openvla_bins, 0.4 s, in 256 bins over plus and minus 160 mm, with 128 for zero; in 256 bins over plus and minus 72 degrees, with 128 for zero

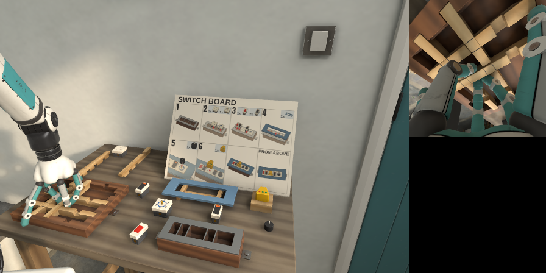R -410 191 750, 5 91 40, 96 6 -26, 14, tips 0 -17 147, 104 -34 136, 8 12 146, -7 11 147, -103 -33 137. Base. Camera 497, -2 -91 -40

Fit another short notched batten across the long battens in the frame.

126 128 129 128 128 128 1 128 128 128 128 128 128 128 128 128 128 128 128 128 128 128 128 128 128
